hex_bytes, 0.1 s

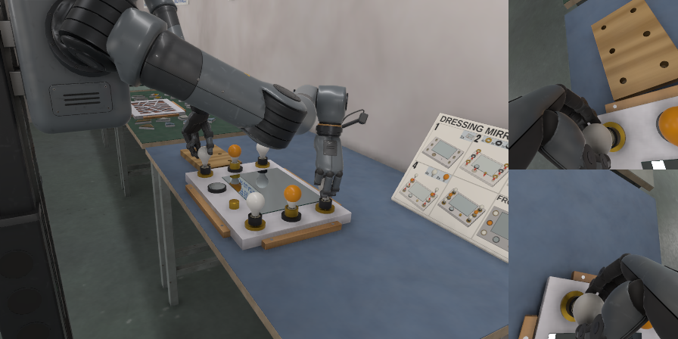R 195 405 932, -7 91 40, -4 40 -92, 36, tips 16 17 124, 26 70 125, 6 68 124, -13 40 61. L -158 398 1179, 26 92 -29, 71 -38 -59, 36, tips 16 -18 124, 26 -70 125, 6 -70 125, -13 -40 60. Base. Camera 507, 0 36 93, 100 -1 0

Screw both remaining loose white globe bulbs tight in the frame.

8088027FB800800800C827E874982380D88B81D8008518217FF80081B8008057F6800800800C767E88B982280C7978118007A381D7FF809820800800800
